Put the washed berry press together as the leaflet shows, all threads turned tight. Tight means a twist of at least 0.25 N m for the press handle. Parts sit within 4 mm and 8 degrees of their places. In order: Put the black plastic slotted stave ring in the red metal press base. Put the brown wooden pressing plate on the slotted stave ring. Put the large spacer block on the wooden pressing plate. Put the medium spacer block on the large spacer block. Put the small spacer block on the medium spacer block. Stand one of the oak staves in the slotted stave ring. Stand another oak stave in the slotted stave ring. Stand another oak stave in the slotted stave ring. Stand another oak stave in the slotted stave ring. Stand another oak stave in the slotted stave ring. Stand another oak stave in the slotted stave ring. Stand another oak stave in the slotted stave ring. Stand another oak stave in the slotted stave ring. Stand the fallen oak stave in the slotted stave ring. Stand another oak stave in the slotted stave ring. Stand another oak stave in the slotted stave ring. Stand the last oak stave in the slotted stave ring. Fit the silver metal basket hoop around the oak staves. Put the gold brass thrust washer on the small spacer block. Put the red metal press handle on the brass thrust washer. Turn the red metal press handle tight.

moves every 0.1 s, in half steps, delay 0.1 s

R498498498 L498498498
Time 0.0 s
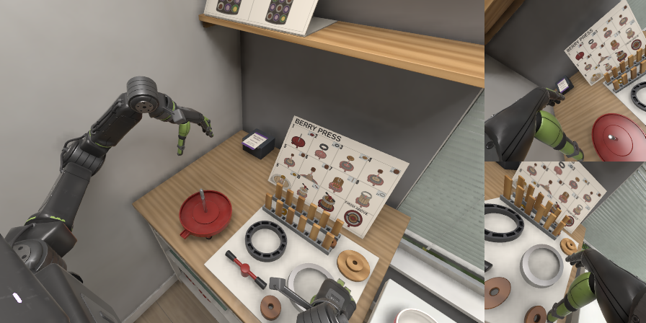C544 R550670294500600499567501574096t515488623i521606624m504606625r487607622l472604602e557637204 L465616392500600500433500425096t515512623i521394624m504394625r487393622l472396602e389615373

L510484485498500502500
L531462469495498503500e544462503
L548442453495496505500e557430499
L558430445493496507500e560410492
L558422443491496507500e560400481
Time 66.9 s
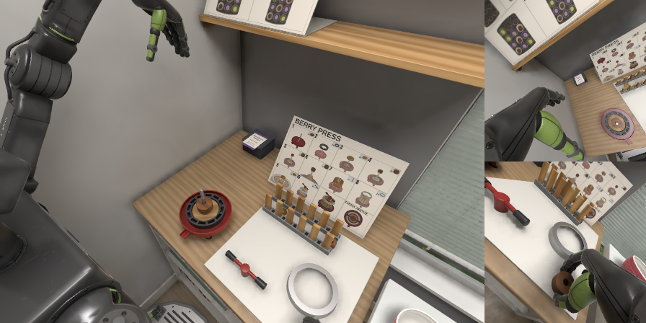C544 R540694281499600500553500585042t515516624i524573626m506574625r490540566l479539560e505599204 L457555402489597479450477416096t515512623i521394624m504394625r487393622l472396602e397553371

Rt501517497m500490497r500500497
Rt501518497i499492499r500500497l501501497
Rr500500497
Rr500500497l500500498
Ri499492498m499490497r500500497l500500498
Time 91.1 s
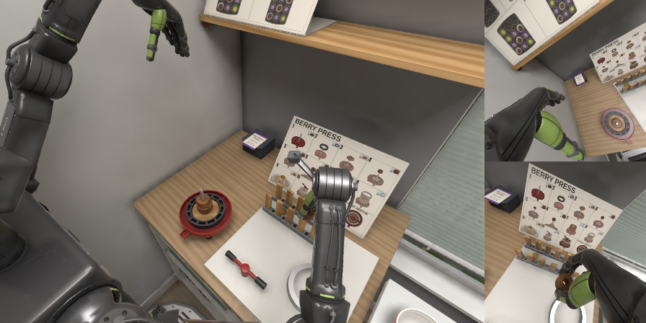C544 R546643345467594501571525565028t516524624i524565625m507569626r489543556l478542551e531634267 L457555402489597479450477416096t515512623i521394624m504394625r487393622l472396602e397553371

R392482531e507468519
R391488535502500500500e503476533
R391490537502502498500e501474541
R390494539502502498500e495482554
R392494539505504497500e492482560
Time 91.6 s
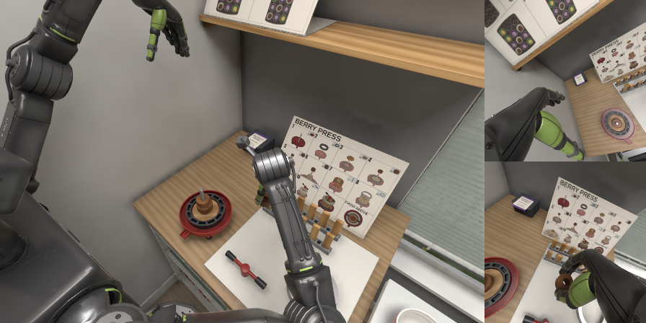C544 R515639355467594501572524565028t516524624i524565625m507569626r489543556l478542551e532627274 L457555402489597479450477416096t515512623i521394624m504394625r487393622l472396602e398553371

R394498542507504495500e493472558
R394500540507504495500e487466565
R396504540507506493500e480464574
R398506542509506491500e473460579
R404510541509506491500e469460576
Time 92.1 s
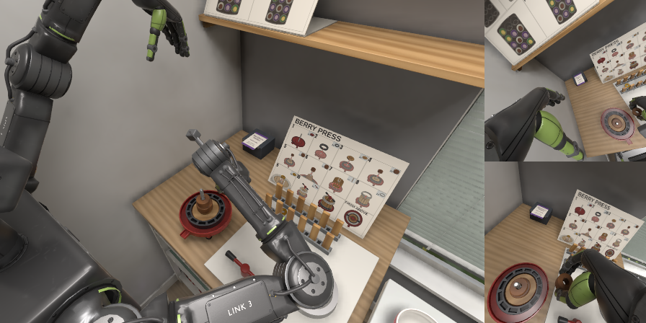C544 R488640367473596508576516563028t516524624i524565625m507569626r489543556l478542551e529619292 L457555402489597479450477416096t515512623i521394624m504394625r487393622l472396602e397553371

R411512536510508489500e464458573
R424516530510508489500e461470569
R437520526510508489500e460480560
R459528518508506491500e471484540
R476532508505504493500e484496522
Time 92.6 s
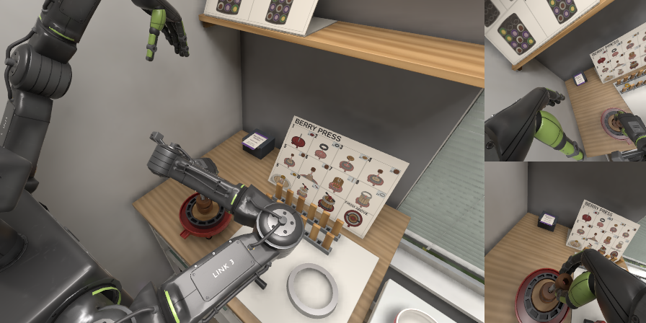C544 R468645377484597518581503558028t516524624i524565625m507569626r489543556l478542551e519610311 L457555402490597479450477416096t515512623i521394624m504394625r487393622l472396602e397553371

R489520502e492500509
R496506497502502500500
hold
hold
hold
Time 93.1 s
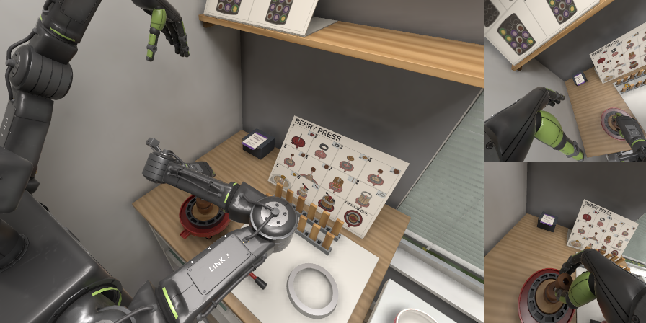C544 R466649377486597520582500557028t516524624i524565625m507569626r489543556l478542551e517609314 L457555402490597479450477417096t515512623i521394624m504394625r487393622l472396602e398553371

hold
R500500500
hold
R500500498
Rt502518495i499493498m499489496
hold
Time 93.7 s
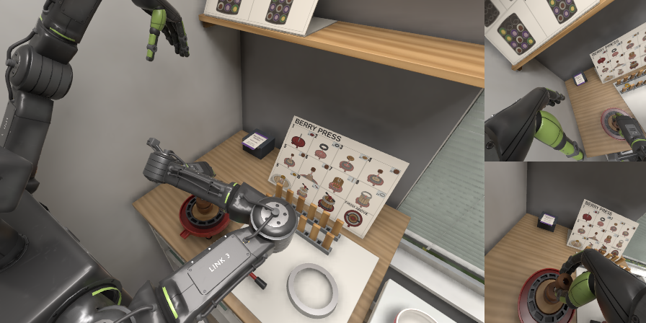C544 R466649378486597520582500557028t516524624i524565625m507569626r489543556l478542551e517609314 L457555403490597479450477416096t515512623i521394624m504394625r487393622l472396602e398553371

hold
hold
hold
hold
R500502500497500495500
R500506500495500491500
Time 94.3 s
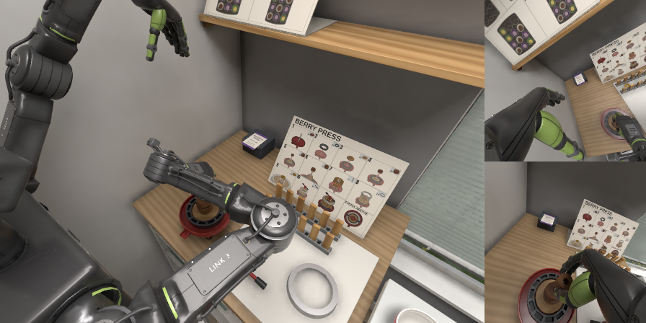C544 R466649378486597520582500557027t516525624i524565625m506569625r489543556l478542551e517609314 L457555403490597479450477416096t515512623i521394624m504394625r487393622l472396602e398553371

R498510500t500517496m500490496
R498514498
R500516498
R500516498
R500524498
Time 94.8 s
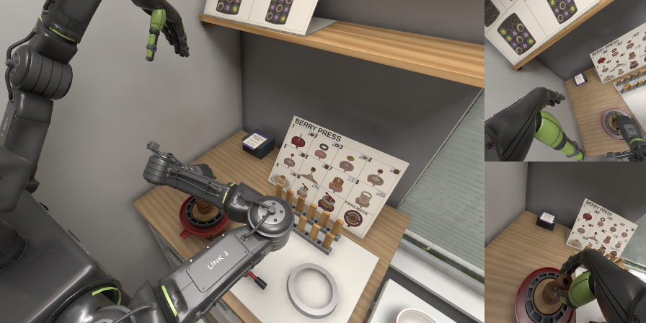C544 R467653378490598518582498557027t516524625i524565625m506568625r489543556l478542551e516610315 L457555403490597479450477416096t515512623i521394624m504394625r487393622l472396602e398553371

R498532498
R498536498
R498534498
R498530498
R498522498
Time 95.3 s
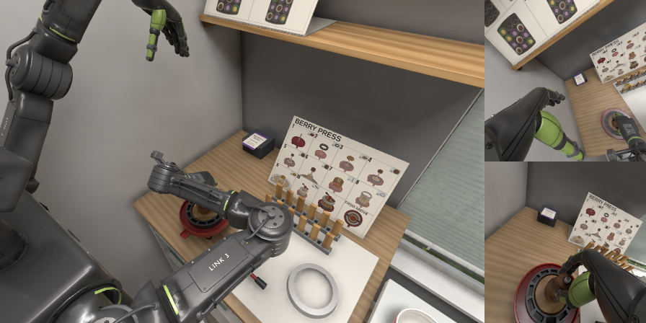C544 R467661378490598518582498557027t516524625i524565625m506568625r489543556l478542551e516615315 L457555403490597479450477416096t515512623i521394624m504394625r487393622l472396602e398553371

hold
R498502498
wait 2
R498500498
R498498498t500513497i499495499m500493498
Rt500505499i500498499m500497499
Rt500499500i500501500m500501500
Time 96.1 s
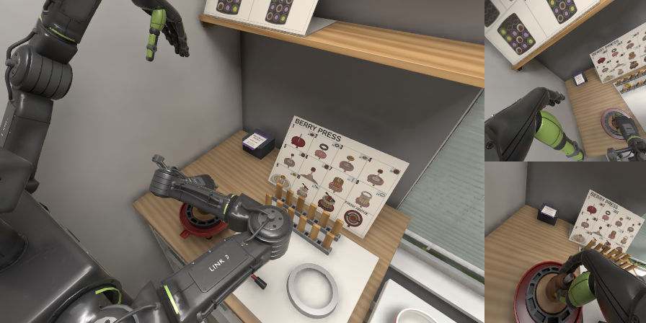C544 R467664378490598518582498557028t516524625i524565625m506569625r489543556l478542551e516617315 L457555403490597479450477416096t515512623i521394624m504394625r487393622l472396602e398553371

Rt500497500i500503500m500503500
Rt500495500i500505500m500505500
Rt499489500i500514500m500511500r500498503l500498504
Rt499493500i500511500m500508500r500499503l500499503
Rm500504500r500498506l501498506
Rr500500504l501499504
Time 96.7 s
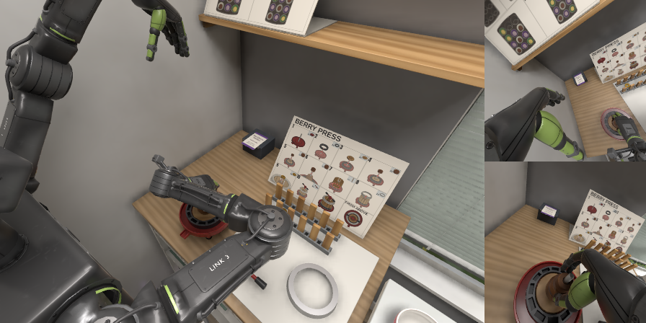C544 R467664378490598518582498557050t515514625i524578625m506579625r490542559l478540553e516617315 L457555403490597479450477416096t515512623i521394624m504394625r487393622l472396602e398553371

Rr500500504l500500503
R500494500l500500502
R500472500r500500502e502478500
R498450498
R498434498l501500501
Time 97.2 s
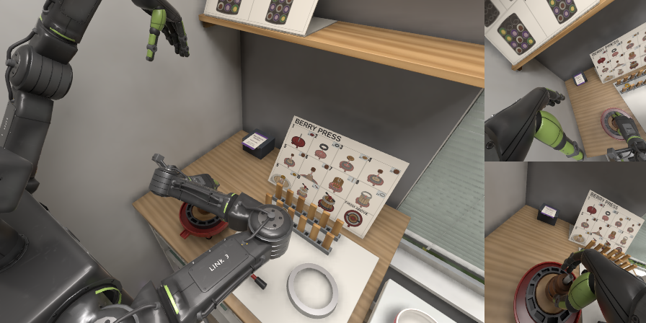C544 R467663378490598518582498557051t515514625i524579625m506580625r490541564l478539558e516615315 L457555403490597479450477416096t515512623i521394624m504394625r487393622l472396602e398553371

R498434498r500499501
R498456498
R498484498
hold
hold
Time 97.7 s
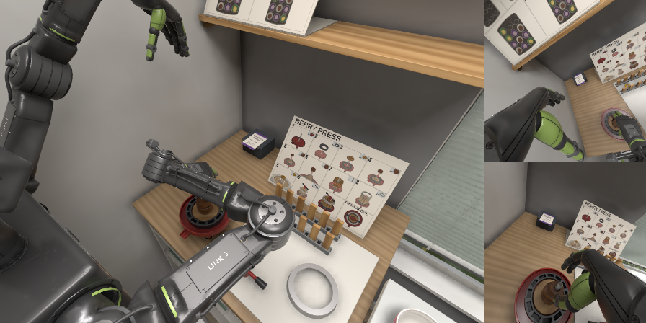C544 R467650378490598518582498557051t515514625i524579625m506580625r490540566l479539559e516609315 L457555402490597479450477416096t515512623i521394624m504394625r487393622l472396602e398553370

Ri499501500m500499500
Rt500494501i498508502m499490497
Rt500485501i495517501m499472479
Rt500480499i495522498m500467460
Rt500481497i494516497m500480461
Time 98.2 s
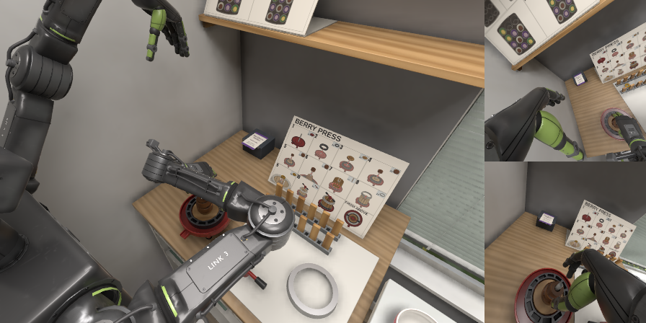C544 R467650378490598518582498557055t515507626i522589627m506565618r490540566l479539559e516609315 L457555402490597479450477416096t515512623i521394624m504394625r487393622l472396602e398553370

Ri498509498m501493477
Rt500494499i497503499m501499489
Rm500499494
Ri499500500m500500496
R516498501498496498500t500517502i500489502
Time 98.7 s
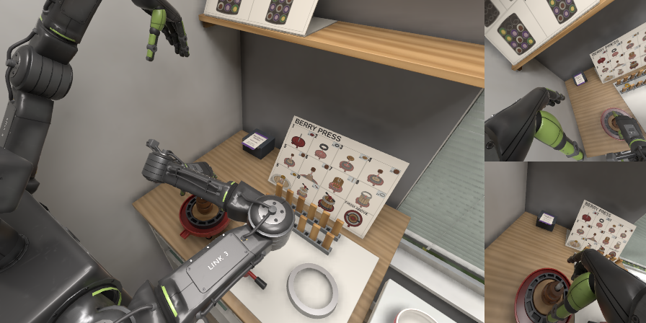C544 R467650378490598518582498557072t515487623i515606624m506544576r490540566l479539559e516609315 L457555403490597479450477416096t515512623i521394624m504394625r487393622l472396602e398553370

R548500506494492497500i500488502
R576504508493490495500i500487501
R592512509493490495500t500509500i500489500e540502444
R600518510495490495500t500510500i500490500e533502445
R601520512495490495500t500511500i500490500
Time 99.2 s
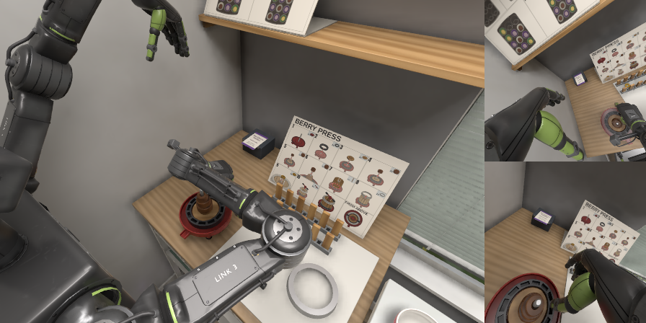C544 R484652380492599512578499563043t515507625i515587626m506544575r490540566l479539559e522609306 L457555402490597479450477416096t515512623i521394624m504394625r487393622l472396602e397553371

R599520512493490493500t500509500i500489500
R597518512495492493500t500508500i500489500
R591518511495492495500t500508500i500488500
R585518512495490495500t500508499i500494499
R577516511495490493500t500505499i500496499
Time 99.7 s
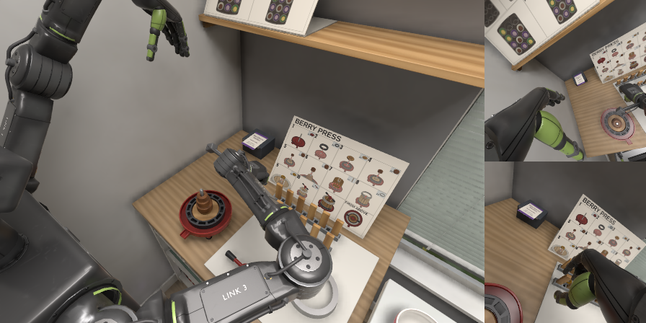C544 R509658383495600506573499569023t515520625i515572626m506544574r490540566l479539559e528611294 L457555402490597479450477416096t515512623i521394624m504394625r487393622l472396602e397553371

R567512509493492493500t500501499i500497499e503498492
R547516508495494495500t500504499i500492499m500500498r500500499l500500499e500498500
R523526506496494497500t500501500i500499500m500500499r501500500l501500500
R506528501498496498500t501508499i501494499m500500498r500500499l500500499
R498512500t500500501i500501500m500500501r500500501l500500501
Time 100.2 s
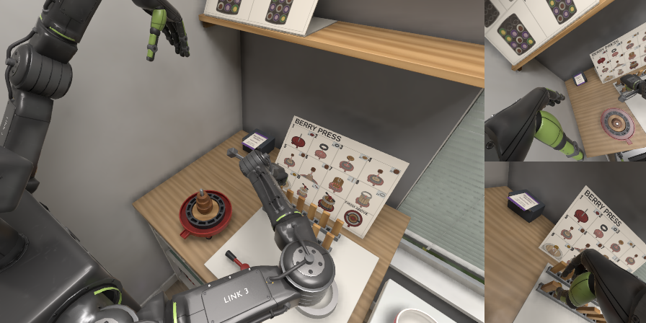C544 R525665385499600500567501575012t515527624i516564625m506544573r490540565l479539559e529612292 L457555402490597479450477416096t515512623i521394624m504394625r487393622l472396602e397553371

R496500497t500498501i499503501
Ri499505501
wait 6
R496496499
hold
hold
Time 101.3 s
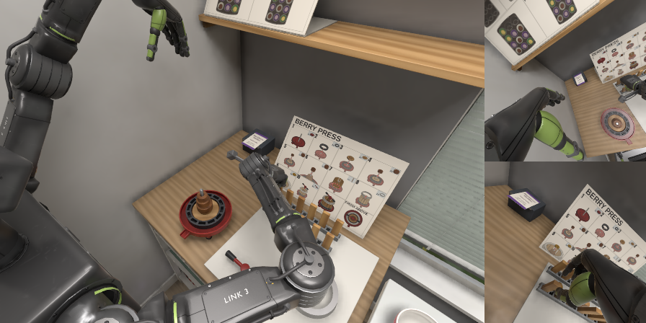C544 R525665385500600500566500575014t515526625i515567625m506544574r490540566l479539560e529613292 L457555402490597479450477416096t515512623i521394624m504394625r487393622l472396602e397553371

hold
R498512500
R500528500
R500536500
R500532500
R498528498
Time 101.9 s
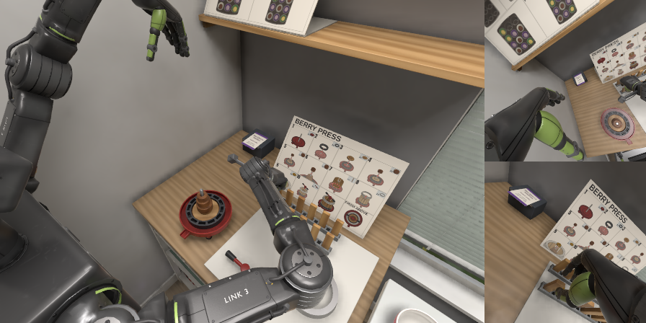C544 R525670385500600500567500575014t515526625i515567625m506544574r490540566l479539560e529616292 L457555402490597479450477416096t515512623i521394624m504394625r487393622l472396602e397553371

R496522497
R496512497
hold
R498498500
Rt500506500i500496500
hold
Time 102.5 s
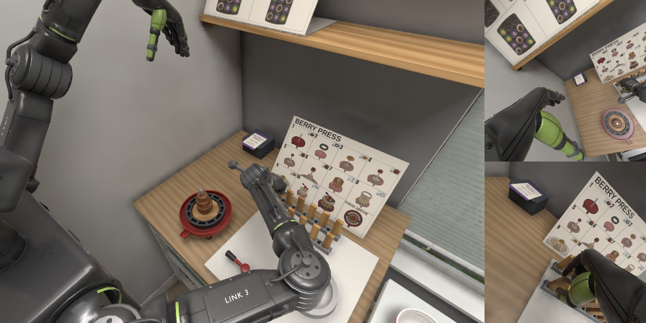C544 R525676385500600500566500575014t515526625i515567625m506544574r490540566l479539560e529619292 L457555402489597479450477416096t515512623i521394624m504394625r487393622l472396602e397553371

Rt500506500i500496500
Rt500505500i500495500
Rt500505500
Rt500505500i501495500
Rt500505500i501495500
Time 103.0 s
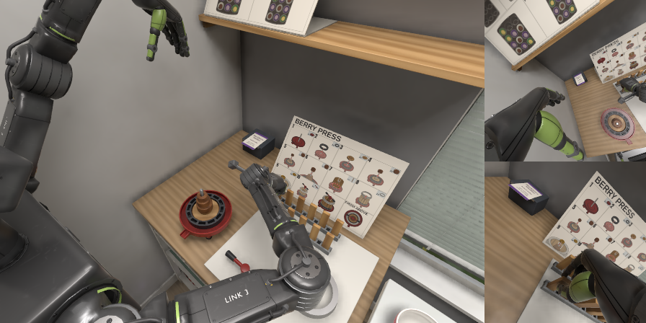C544 R525676385500600500567500575003t515534625i515561625m506544574r490540566l479539560e529619292 L457555402490597479450477416096t515512623i521394624m504394625r487393622l472396602e397553371

Rt500501500i500498500
Rt500505498i500496498r500500499l500500499
Rt501510496i501492496m500500497r500500497l501500497
Rt501512495i502489496
Rt501511496m500500497r500500497l501501497
